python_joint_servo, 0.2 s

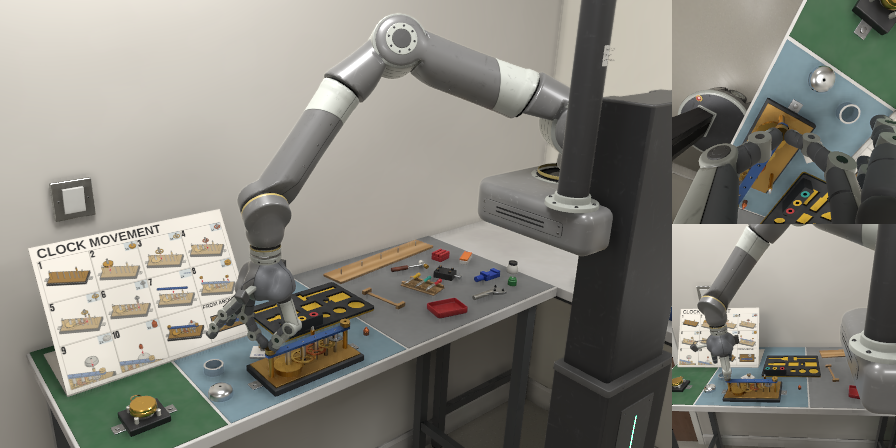R joints -52 62 24 84 -46 47 48, 290 576 962, 0 1 -100, 87 50 1, 2, tips 0 -14 172, 30 114 165, 0 11 175, -30 114 166. Torso joints 982. Camera -691 1082 1599, 78 -53 -34, -56 -83 0
arm.servo_j([-0.910, 1.090, 0.413, 1.465, -0.795, 0.815, 0.841])
arm.gripper.move(0.002)
arm.move_thumb(0.000, -0.014, 0.172)
arm.move_index(0.030, 0.114, 0.165)
arm.move_middle(0.000, 0.011, 0.175)
arm.move_ring(-0.030, 0.114, 0.166)
torso.move(0.982)

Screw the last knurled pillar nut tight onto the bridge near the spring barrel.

arm.servo_j([-0.932, 1.110, 0.386, 1.452, -0.777, 0.804, 1.039])
arm.gripper.move(0.000)
arm.move_thumb(0.000, 0.004, 0.164)
arm.move_index(0.030, 0.106, 0.170)
arm.move_middle(0.000, -0.021, 0.156)
arm.move_ring(-0.030, 0.106, 0.171)
torso.move(0.981)
